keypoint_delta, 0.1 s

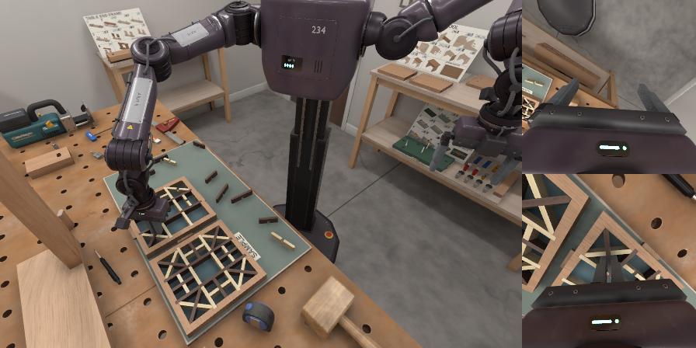R -324 659 472, -1 100 0, -99 -1 12, 7. L 442 411 441, 0 100 0, 92 0 -38, 110. Base. Camera 702, -1 68 73, 100 2 0

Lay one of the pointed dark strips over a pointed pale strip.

R500505500494499500507500499 L500500500500500500500500500 B500500500
